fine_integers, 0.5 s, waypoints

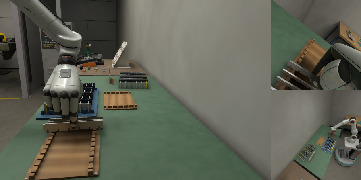R 503 -199 54, 0 0 -100, -19 -98 0, 0, tips 21 56 176, 23 76 178, 9 62 93, -14 58 83, -30 58 75. Base. Camera 482 -863 344, 33 91 -26, 94 -34 2
50343,-19914,5352,-31239,3033,-72,0,2142,5635,17557,2327,7601,17755,921,6182,9344,-1354,5773,8272,-3025,5803,7492,0,0,0

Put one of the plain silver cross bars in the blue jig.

50897,-13216,10006,-31328,3215,123,22,2263,6983,17101,2511,6191,17204,927,6434,8891,-1449,6026,7959,-3025,5884,7292,-1,-9,0
